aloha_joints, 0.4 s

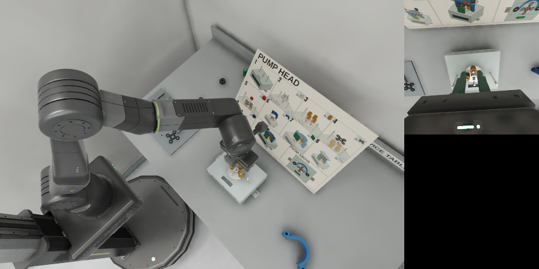R joints 27 42 78 0 59 -27, 511 -306 119, 0 -1 -100, 1 -100 1, 25. Torso joints 487. Camera 347 -483 941, 16 37 -91, 72 -68 -15
[0.474, 0.739, 1.365, -0.004, 1.029, -0.480, 0.23, 0.487]

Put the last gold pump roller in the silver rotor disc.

[0.334, 0.635, 1.468, -0.004, 1.040, -0.341, 0.25, 0.487]
